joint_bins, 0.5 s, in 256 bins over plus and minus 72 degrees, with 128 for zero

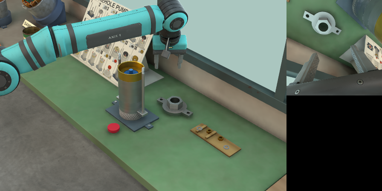R joints 18 32 53 15 90 -72, 949 -228 998, 16 22 -96, -82 58 0, 68. Camera 85 -1229 1779, 50 66 -57, 80 -60 0

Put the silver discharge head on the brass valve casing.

124 134 134 108 121 109 159
